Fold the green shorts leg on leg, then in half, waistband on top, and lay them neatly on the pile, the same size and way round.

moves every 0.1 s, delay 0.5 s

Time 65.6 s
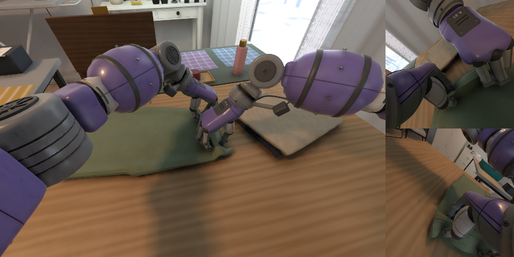C545 R513589325499600500403499476016t514527624i521558625m504558625r487556622e597537294 L507589353501600500403501476018t515470625i521436627m503437626r487446622e451538285 E484545

Ri500499499m500495500 Lt505462479i499525490m501513494
Ri500501499m500494499 Lt504465481i499522491m501513495
Rt502512498i499494498m500498499
Rt503528491i499486494m500495496
Rt505541483i498478489m501491494 Li502523490r500501500
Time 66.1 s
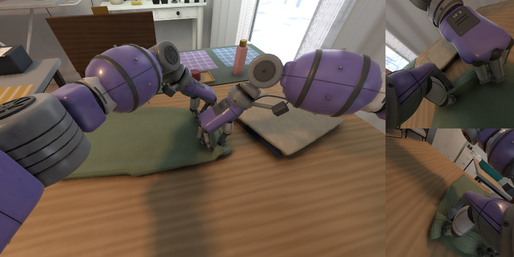C545 R513589325499600500403499476010t514527625i521552626m504553626r487549622e597537294 L507589353500600500403501476008t516462624i521440625m504439625r487448621e450538285 E484545

Rt506544480i497476488m501489494 Lm500512495
hold
Lt504466481
R500501499t507542479i497476487m498488494 L498503500r500501500
R498496499 L496498499
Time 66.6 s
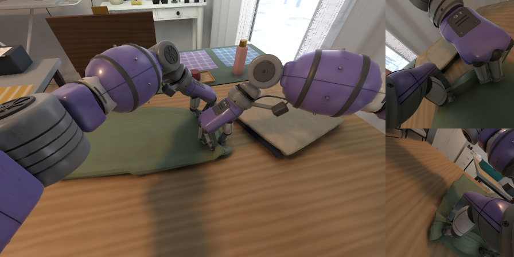C545 R513589325499600500403499476005t514529625i523549625m504551625r487548622e597537294 L507589353501600500403501476004t515460623i519440625m504441625r487445621e450538285 E484545

R496491499t507543479 L493492499
R493487498 L491488499
R492485497 L491485498i497523490
R491483497 L491483498e487489498
R490482497 L490483498e487488498
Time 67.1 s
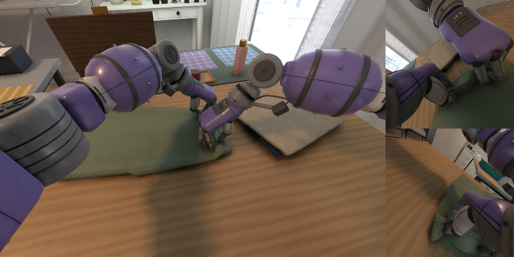C545 R513588325500600500403500476004t514531625i521549625m507551625r487548622e597536294 L506588353500600500403500476003t518460623i522441625m504442625r487447621e450537284 E484545

R489482498 L489483498i496523490e488488499
R490485498 L489485497t502466481r500501500
R490486498 L490485497
R491487497 L491487498m501511495
R492489497 L492489498i496524489
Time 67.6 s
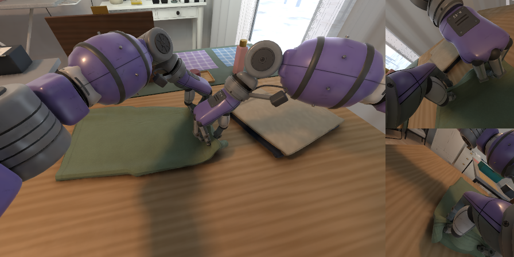C545 R509581324500600500403500476004t514531625i521549625m507551625r487549622e595534296 L502581352500600500403500476003t518460623i524441626m504443625r487447621e444533284 E484545

R494493498 L495494498
L498497499
Lt502465481
hold
hold
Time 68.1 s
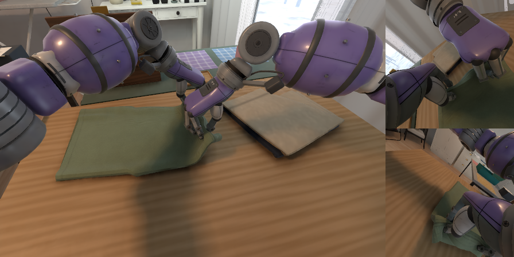C545 R504574322500600500403500476004t514531625i521549625m507551625r487549622e592532299 L497573350500600500403500476003t518460623i523441626m504443625r487448621e438530283 E484545

R498498500 L497498500r500501500
R494493499 L494493499
R490489498 L490489498
R488487497 L488487497
R487487497 L487487496
R486486496e489490507 L485486496
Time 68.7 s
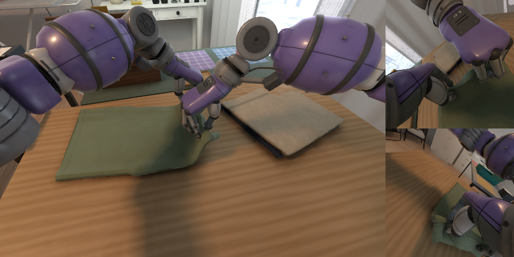C545 R503573322500600500403500476004t514531625i521549625m507551625r487549622e591532299 L496573350500600500403500476002t519460624i525441626m504444625r487448621e437529283 E484545

R484486495 L484486496
R482485495 L481485496
R480485495 L480485495
R478485495 L478485495
R477486494 L477486494e483492492
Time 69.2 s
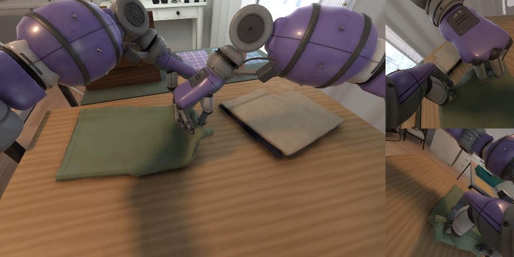C545 R498567321500600500403500476004t514531625i521549625m507551625r487549622e587529302 L491567349500600500403500476002t519460624i525441626m504444625r487449621e432527282 E484545

R475487494 L475486494e482491490
R473488494 L473488493
R472490493 L472490493
R470492492 L469493493
R469495492 L468495493
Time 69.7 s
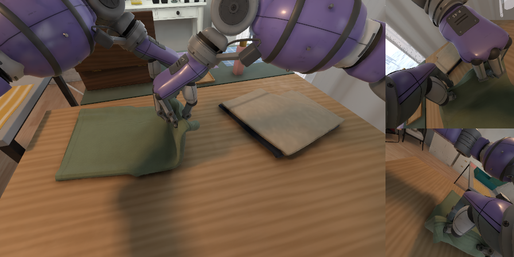C545 R488560318500600500403500476004t514531625i521549625m507551625r487549622e579525306 L481559346500600500403500476002t519460624i525441626m504444625r487449621e424523278 E484545

R468498492e471493506 L468499492
R468502492e471495505 L468502492
R469506492e472498504 L469506492
R470509492e473501503 L470509492
R470511493e474502502 L471512492
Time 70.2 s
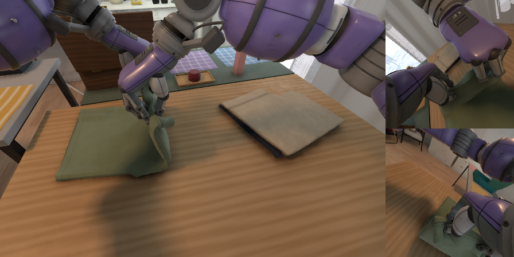C545 R474555315500600500403500476004t514531625i521549625m507551625r487549622e566522310 L466554343500600500403500476002t519460624i525441626m504444625r487449621e415522273 E484545

R472514493 L471513493
R474516493 L473516494
R474518494 L473518494e488507489
R475519494 L475519494e489507489
R477520494 L477520494e490508489
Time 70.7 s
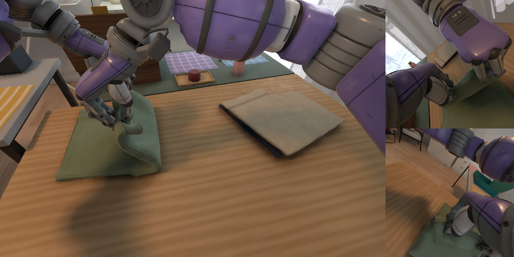C545 R457557311500600500403500476004t514531625i521549625m507551625r487549622e551521312 L450557338500600500403500476002t519460624i525441626m504444625r487449621e405525267 E484545

R479520495 L479520494e492510491
R481519495 L481519495e493508492
R482518496 L481519496
R483519496 L483519496
R485518496 L484518496
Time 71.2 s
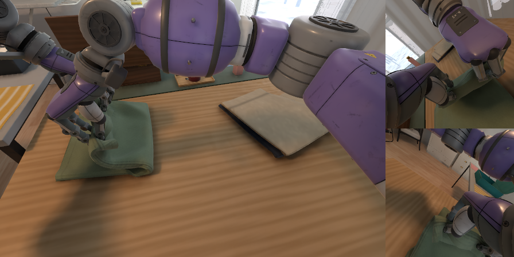C545 R444566308500600500403500476004t514531625i521549625m507551625r487549622e539525312 L437565335500600500403500476002t519460624i525441626m504444625r487449621e399529261 E484545

R486517496 L486517497
R488516497 L487516497
R489516497 L488515497
R490514498m498487493 L489514497
R491513498e490502497 L491513498
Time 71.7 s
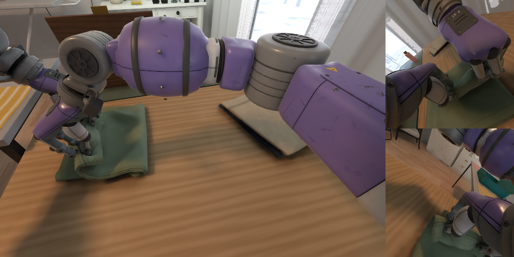C545 R435575305500600500403500476004t514531625i521549625m507551625r487549622e530530310 L427575332500600500403500476002t519460624i525441626m504443625r487449621e397533258 E484545

R494509499e493500498 L494509499
R497504499e497501499 L497505499
hold
hold
hold
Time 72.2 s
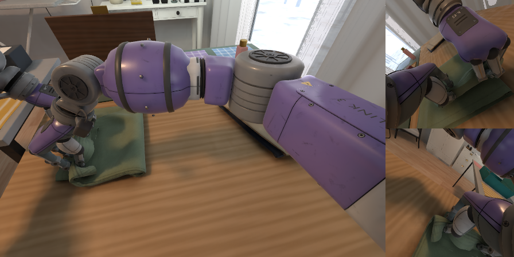C545 R429583304500600500403500476004t513531625i521549625m505551625r487549622e525534308 L421583331500600500403500476002t519460624i525441626m504443625r487449621e396537256 E484545

R498500500 L498501500
R496500500 L496500499
R495500499 L495500499
R495500499 L494500499
R495499499 L495500499
R495499499 L495500499
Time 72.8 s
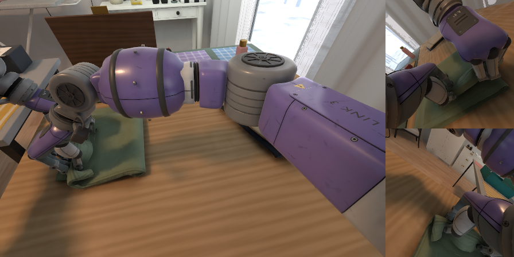C545 R427585303500600500403500476003t513531625i521549625m502550625r487548622e524534308 L420585331500600500403500476003t519460624i525441626m504443625r487449621e395537256 E484545

hold
hold
hold
Rt507542480
Rt505534486i498484492m502495497r500505502 Lt500472487i495517494m501504498r500494502
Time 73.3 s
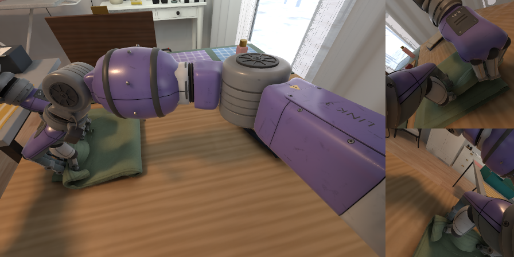C545 R425585303500600500403500476003t513531625i521549625m502550625r487548622e521534307 L417584330500600500403500476003t519460624i525441626m504443625r487449621e395537255 E484545

Rt502503501i500514504m501520504r498526505 Lt497505502i496491503m500481504r499473505
Rt502470502i500542503m499542503r497549502 Lt496539503i499465502m500463504r500452502
Rt502456499i500553498m501551499r500550498 Lt498551499i499458498m500459501r500453498
Rt502454495i499545494m501538496r502533495 L500500500t499551495i499457493m500470498r501469495
Rt501477495i500521495r503514496 Lt500525495i499479494m500482496
Rr502505498 Lt500508498i500491497
Rt499500500 Li501500500
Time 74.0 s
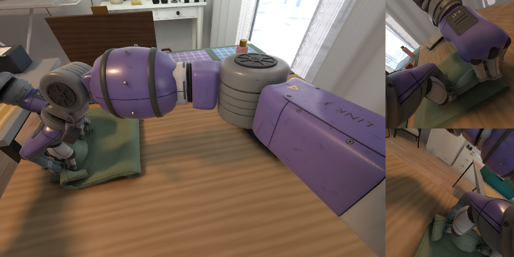C545 R424585303500600500403500476010t513533625i521557627m503560628r485563626e521534307 L417584330500600500403500476010t517461625i521437628m504435627r486433625e395537255 E484545

Li500501500
Ri500499500
hold
hold
hold
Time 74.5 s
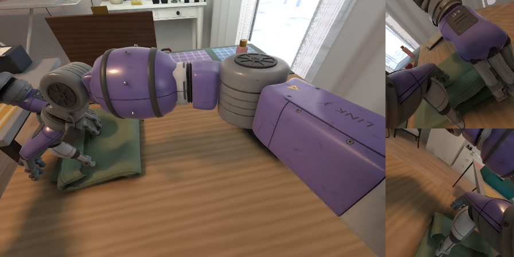C545 R424585303500600500403500476096t516487623i521607624m504606625r487606622e521534307 L417584330500600500403500476096t515514623i521394624m504394625r487393621e395537255 E484545

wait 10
R500499500 L500499500
R500498500 L500498500
R500497499 L500497500
R500497499 L499497500
R500496500 L499496500
R499496500 L500496501
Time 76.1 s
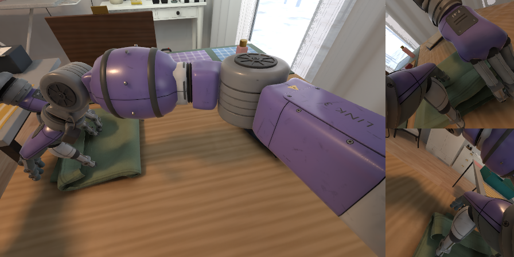C545 R424585303500600500403500476096t515488623i521606624m504606625r488607621e521534307 L417584330500600500403500476096t516513623i521399626m504394625r487393621e395537255 E484545

R499496500 L500496501
R500496500 L500497500
R500496500 L500496500
R501495500500500501500 L500496500
R501495500499500502500 L500495500500500502500
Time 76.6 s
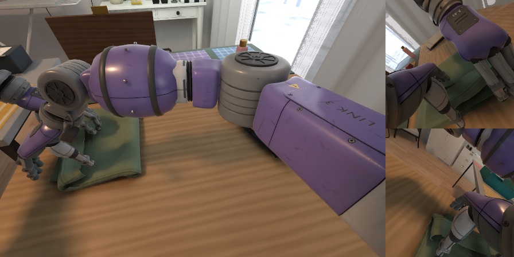C545 R424583302500600500403500476096t515488623i521606624m504606625r488607621e521533307 L417583330500600500403500476096t516513623i521399626m504394625r487393621e395536255 E484545

R501496501499500504500 L501496500499500504500
R501496500499500505500 L501496500499500505500
R502496501499500506500 L502496500498500505500
R502495502498500507500 L502496500498499506500
R502496502498500507500 L503496500498500506500e502491503
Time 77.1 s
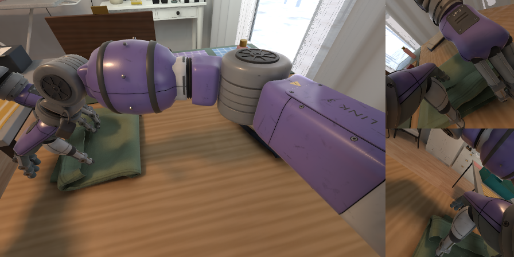C545 R424581302499600500403499476096t515488623i521606624m504606625r488607621e522532307 L417581330500600500403500476096t516513623i521399626m504394625r487393621e395535255 E484545

R503496502498500508500 L502497499499500507500
R503496502498500508500 L503496499499500507500
R503497502498500508500 L503497499498500507500
R502498502498500508500 L503497499498500507500
R503498502498500508500 L503497499498500507500
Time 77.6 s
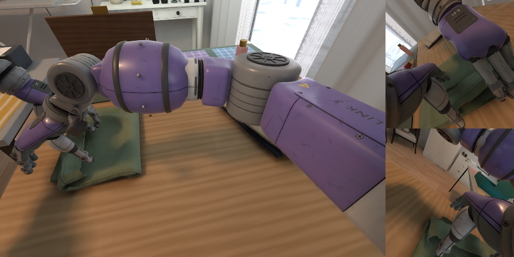C545 R425578303489599497404488476096t515488623i521606624m504606625r488607621e527535309 L417579330490599497404490476096t516513623i521399626m504394625r487393621e396532257 E484545

R503497502498500508500 L503497499498500507500
R503497502498500508500e512509500 L503498499498500507500
R503498503498500507500 L503498499499500506500
R503498502498500506500 L502498499499500506500
R502499501498500506500 L502498499499500505500
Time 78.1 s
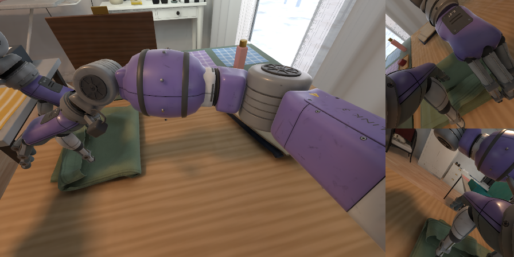C545 R425577304475597494406474477096t515488623i521606624m504606625r488607621e534541310 L418577329478597495406477476096t516513623i521399626m504394625r487393621e396529258 E484545

R502498501499500505500 L502498500499500504500
R501499501499500503500 L501499500499500503500
hold
L500500500
hold
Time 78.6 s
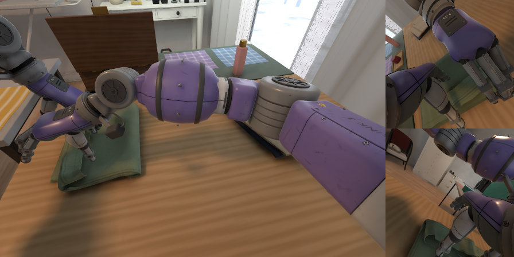C545 R427575305463592491410462478096t515488623i521606624m504606625r488607621e539546309 L419576329467594492409466477096t516513623i521399626m504394625r487393621e398527260 E484545

hold
hold
hold
hold
hold
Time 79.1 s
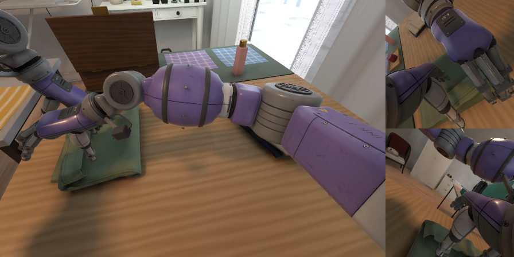C545 R427575305459591490412458478096t515488623i521606624m504606625r488607621e540547309 L419576329464593491410463477096t516513623i521399626m504394625r487393621e398527260 E484545

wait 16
R501501498 L500502500
R503502496 L500504500
R504503494 L501505500
R504503494 L501506500
R504503493 L500507501
R504504493 L499508501
R503505492 L499508500
R503505492 L498508500
R501506491e503501500 L495508499
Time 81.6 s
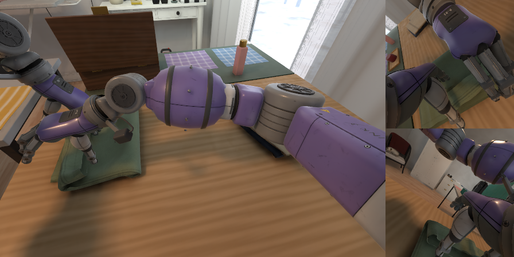C545 R428576303459591490412458478096t515488623i521606624m504606625r488607621e542547309 L419578329464593491410462477096t516513623i521399626m504394625r487393621e398528260 E484545

R499507490e501500500 L494506499
R496507491e498500500 L492503498
R494506491 L490501498
R491504493 L488500497
R489502495 L488500497e496496496
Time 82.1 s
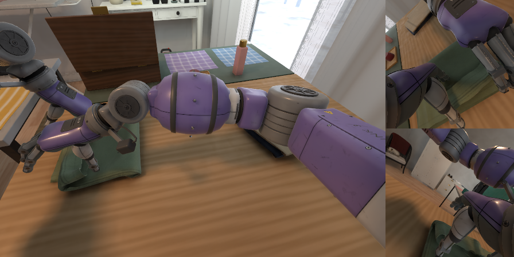C545 R430578299459591490412458478096t515488623i521606624m504606625r488607621e544548309 L418582329464593491410463477096t516513623i521399626m504393625r487393621e398530260 E484545

R487501496 L489500497m500501501
R487500497 L489500497i500495498
R487500497 L489500498i501494498
R488501498 L490500498
R488501499 L491500498i500497499
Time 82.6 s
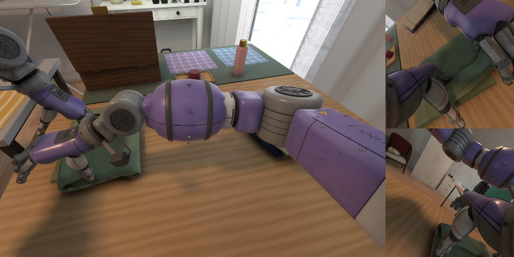C545 R426581295459591490412458478096t515488623i521606624m504606625r488607621e540548309 L413582328464593491410463477096t516513623i521399626m504393625r487393621e397529258 E484545

R488500499 L490501497
R488500500 L490501497m501501500
R489500501 L491500498
R490500501 L492500498
R491500502 L492500498m500501500
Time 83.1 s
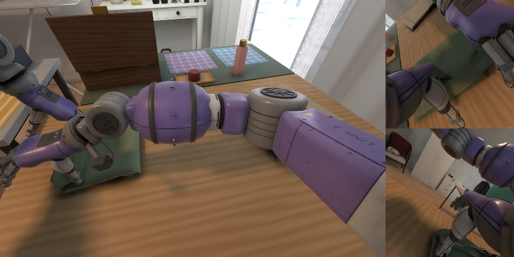C545 R420581294460591490412458478096t515488623i521606624m504606625r488607621e534549308 L408582327464593491410463477096t516513623i521395624m504393626r487393621e395529257 E484545

R491500502 L492500498i500499500
R492499503 L493500499i501499500
R493499502 L494500499
R494500502 L496500499
L497500499
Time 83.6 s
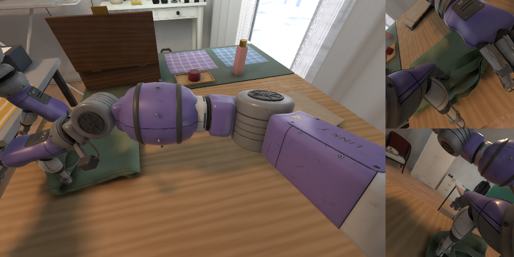C545 R414581294460591490412458478096t515488623i521606624m504606625r488607621e528549306 L404582325464593491410463477096t516513623i521395624m505394626r487393621e394529255 E484545

L499500500i499499500m499500500
hold
hold
hold
hold
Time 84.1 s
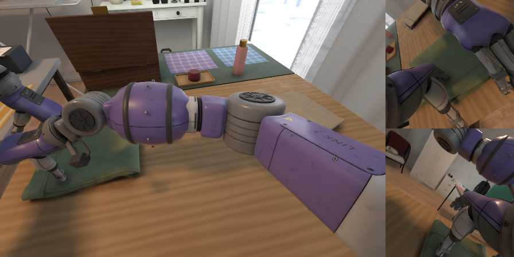C545 R411581295459591490412458478096t515488623i521606624m504606625r488607621e525549305 L401582325464593491410463477096t516513623i522395624m504394625r487393621e394529254 E484545

hold
hold
hold
Lm500500499
hold
hold
Lm500499500
hold
hold
hold
Lm500500501
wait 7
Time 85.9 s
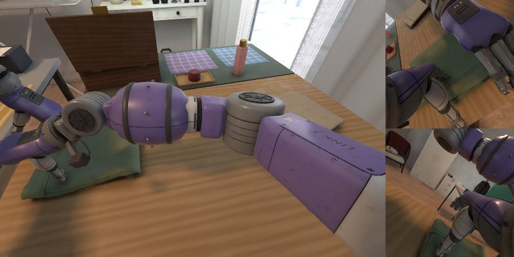C545 R411581295459591490412458478096t515488623i521606624m504606625r488607621e525549305 L401582325464593491410463477096t516513623i521394624m504394625r487393621e394529255 E484545

hold
hold
Lm500500499
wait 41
R501496500t500506501i500496501m500498500r500498500e501495502 L500496500t500498500i500505501m500503500r500502500
R502491500t500511501i500488501m500492500r500492500e502492503 L501493500500499499500t499493501i500511501m500509500r500508500
R503489501t500515501i500483501m500487500r500488500e503492503 L502490500500498499500t499488501i500515501m500513500r500513500
R503489501t500513500i500486500m500487500r500488500e503495502 L502490500500498499500t500484501i500513500m500513501r500512500
R504489501t500512500i500487500m500487500r500488500e504494503 L501489500t500486501i500512500m500513501r500512500
R505488500t500513500i500493500m500488500r500488500e505493503 L501489501500499499500t500487500i500512500m500512500r500513500
R505488500t500507500i500494500m500488500r500488500e506493503 L501489501500498499500t500489500i500505500m500512500r500512500
R506488501500500501500t500505500i500495500m500495500r500495500e506494503 L501489501501497499500t500496500i500505500m500505500r500505500
R507491501t500502500m500495500r500495500 L501491500501497499500t500496500m500504500r500504500
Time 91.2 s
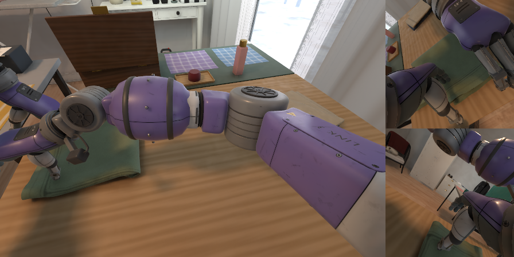C545 R412577295459591490412458478074t515503624i521589625m504595625r488595621e526546306 L402578325465593490410463476078t515501624i521409625m504406625r487405621e394528255 E484545

R508492502500500500500t500508499i500495500m500499500 L500491499500497499500m500501500
R510493502t500501500i500499500m500498500r500498500 L500492499500496498500t501485498i500508499m500505499r500503500
R512494503t501508499i500495500m500497500r500499500 L499493498501495498500t500499500i500501500m500501500
R515495505t500497500i500501500m500499500 L499493496501494498500t500501500
R517495506 L498492494501493497500
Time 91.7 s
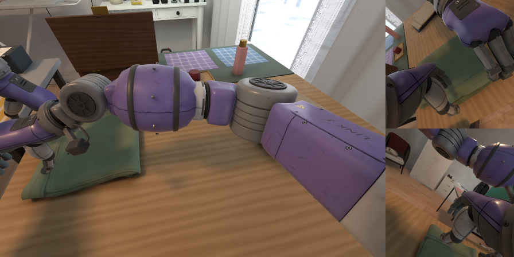C545 R415571296459590490412457478051t515514624i521579625m504581625r488582621e529543308 L402573325467594490410465472052t515487625i521420625m504420625r487418621e393526254 E484545

R519495507500499499500 L498492493502492497500
R521495509 L498493492502491497500
R523495510500500499500e522495503 L498494490502490497500
R525495512 L498494489502489496500
R525495512500500499500 L497494488502488496500
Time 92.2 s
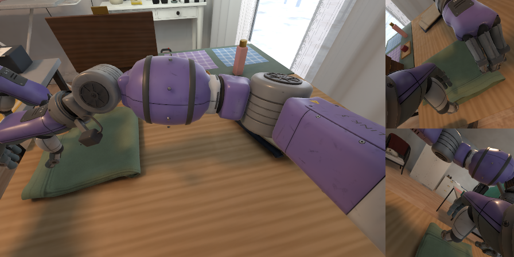C545 R422568297459591490412458478045t515517624i521577625m504578625r488579622e536542310 L402569323471595488412469463046t515484624i521422625m504422625r487421621e391525251 E484545

R524497513 L498495488502487496500
R523498514500500499500 L498495488502487496500
R522498514500500498500 L499496489502486496500e491498479
R519499514 L499497491503486496500e492497480
R516499515 L500498491503485496500
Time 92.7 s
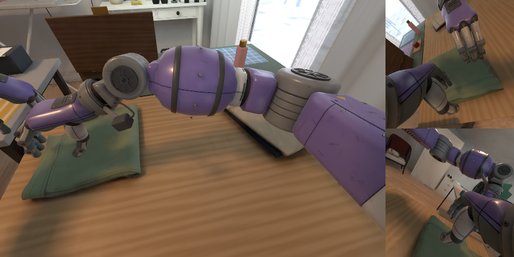C545 R434566303460591490411459478048t515515624i521578625m504579625r488579622e547541311 L401566318479597487419476447047t515484624i521422625m504422625r487421621e386525243 E484545

R514501517500500499500 L502499492503485497500
R513500519501501499500 L503499492503485497500
R513501521 L505498493503485497500
R512501522500501499500 L506498493503485498500
R511501524500501499500 L508499493503485498500
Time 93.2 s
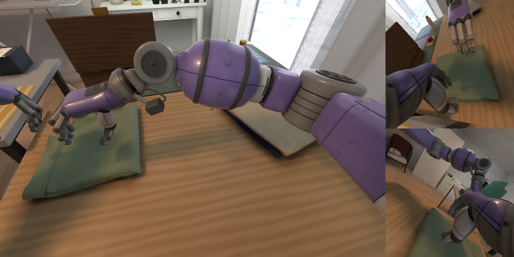C545 R444565310462592490411461478048t515515624i521578625m504579625r488579622e555542310 L401564313489599488434484427047t515484624i521422625m504422625r487421621e381525231 E484545

R511501526500502499500 L509499493503484498500
R509501526500502499500e500497502 L511499494503484498500
R508502525 L512499495504484499500
R507502525501501499500 L512499495504483499500e498498488
R505501523501501499500 L512498496503482499500e499495492
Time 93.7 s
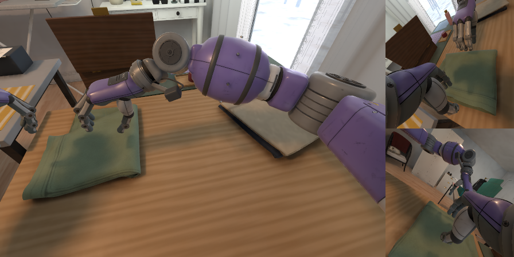C545 R451566321463593491410462479048t515515624i521578625m504579625r488579622e558543310 L404564309496600491455490411047t515484624i521422625m504422625r487421621e379526222 E484545

R504502522500502499500 L513500496503482500500
R503502520 L514501497503482500500
R502503518500501499500 L514501497503482500500
R501502517501501499500 L516500498503481500500
R499503517 L518501499504480500500
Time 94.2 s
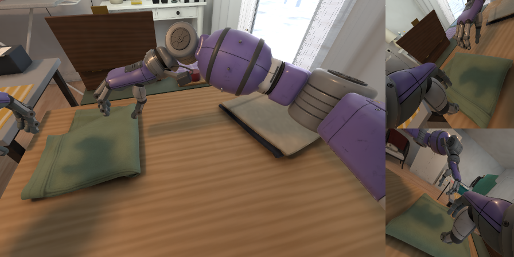C545 R455566334464593493409464481048t515515624i521578625m504579625r488579622e557542310 L410562307500600497483497401047t515484624i521422625m504422625r487421621e378525216 E484545

R500503517500502500500 L520502500504480500500
R500504516 L522503500504480501500
R500504515500501499500 L524503501503480501500e508497534
R499504514501501499500 L525503501503481501500
R499505514 L525503501503481501500
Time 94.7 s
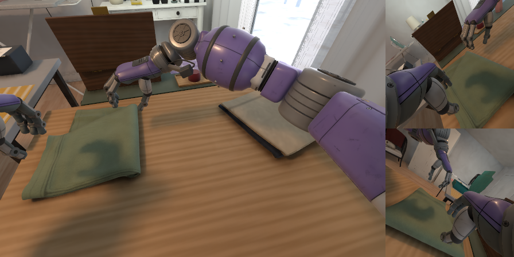C545 R456567344465594493408465483048t515515624i521578625m504579625r488579622e552542311 L418563306499600503516503401047t515484624i521422625m504422625r487421621e378525219 E484545

R500504512 L524504501503481502500
R500505510 L525505502503482502500
R500505509500501500500 L525505502503482502500e526495544
R499505508 L522504502502483502500e527489539
R499505506 L521504502502484503500e529486537
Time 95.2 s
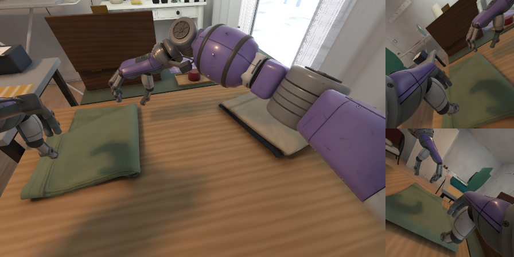C545 R455569351466594494408465484048t515515624i521578625m504579625r488579622e546541311 L430564306496600508549510413047t515484624i521422625m504422625r487421621e383524235 E484545

R500505504 L520505503502485503500e531486534
R500505503 L519505503502485503500e531479530
R500504504 L518505503502485503500e534473527
R499505503 L517506503501486503500e535476524
R499504503 L516507503501487503500e534481521
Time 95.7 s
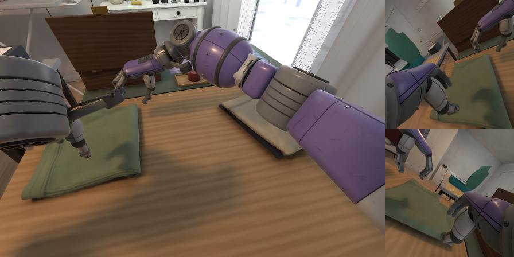C545 R455572356466594494407465485048t515515624i521578625m504579625r488579622e541541311 L441567307488599511572516433047t515484624i521422625m504422625r487421621e395521257 E484545

R499504502500500499500 L516507503501488503500e534485519
R500504502 L515508503501488503500e532489516
R499504501 L515508504501489503500e532493515
R499505501 L514509504501489503500e530496513
R499505501 L513508504501490503500e530499512
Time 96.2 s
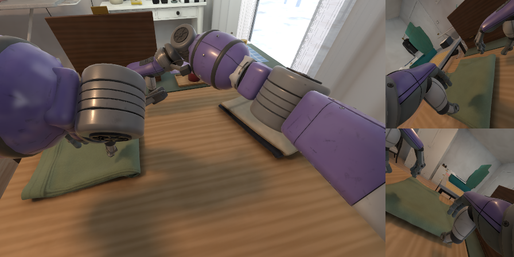C545 R455574357466594494407465485048t515515624i521578625m504579625r488579622e539541310 L450569309480598510586522454047t515484624i521422625m504422625r487421621e413510270 E484545

R500504501 L513508503501490503500e527500510
R499503501 L512508503501491503500e525501509
R499504501 L511508503501491502500e523501507
R499503500 L510508504501492502500e522502506
R500504500 L510508504500492502500e523504506
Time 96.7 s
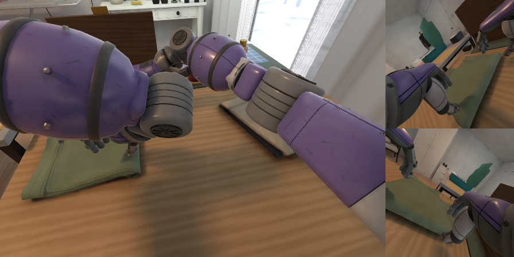C545 R455576358467594494407466485048t515515624i521578625m504579625r488579622e537541310 L457574311473596507592528472047t515484624i521422625m504422625r487421621e429507278 E484545

R500503500 L509507503500492502500e520505505
R499503501 L508506502501493501500e515503503
R499501500 L505504501501496501500
L502502501
hold
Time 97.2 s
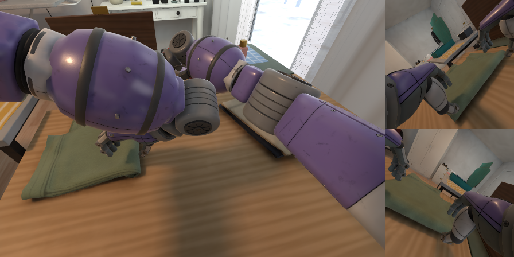C545 R454578358466594494407466485048t515515624i521578625m504579625r488579622e536542310 L463578312468595504594533487047t515484624i521422625m504422625r487421621e441508282 E484545

hold
R499503500 L499502500
R498505500 L498504500
R496508500 L496507501
R495509500 L496508501
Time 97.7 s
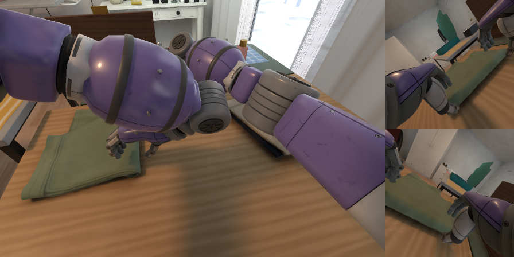C545 R454579358466594494407466485048t515515624i521578625m504579625r488579622e536542310 L465579313466594502594534494047t515484624i521422625m504422625r487421621e446509283 E484545

R495510499 L496509500e495509501
R496510499 L496509500e494510501
R495510499 L496509501e495510501
R495511500 L496508501
R496508500 L496507500
